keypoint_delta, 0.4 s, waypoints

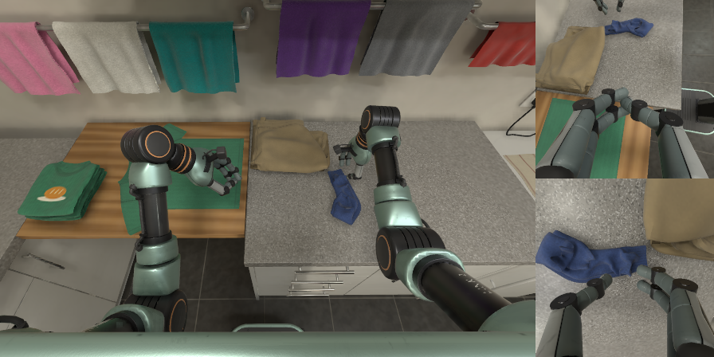R 265 631 489, -5 99 12, -13 -12 98, 33, tips 0 -26 145, 12 24 147, -12 25 146. L -89 509 359, 56 80 23, 12 20 -97, 0, tips 0 3 140, 12 -3 146, -12 3 142. Base. Head 0 54. Camera 872, 0 81 58, 100 0 0

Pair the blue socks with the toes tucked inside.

R488505550506495451517507494t500490500i500510500m500510500 L500500500t500505502i500502499m500489504 B500500500
